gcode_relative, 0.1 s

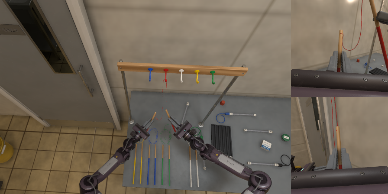R 651 -52 373, 72 68 11, 68 -73 1, 9. L 684 64 260, 70 -70 16, -71 -70 3, 9. Base. Camera 215 118 1533, 45 -2 -89, -3 -100 0

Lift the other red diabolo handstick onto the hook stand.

T1 G91 G1 X8.5 Y3.4 Z-21.3 A1.7 B-2.0 C-0.4 S0.1
T2 G91 G1 X3.5 Y-3.3 Z-4.5 A-2.0 B-2.5 C-0.4 S0.4
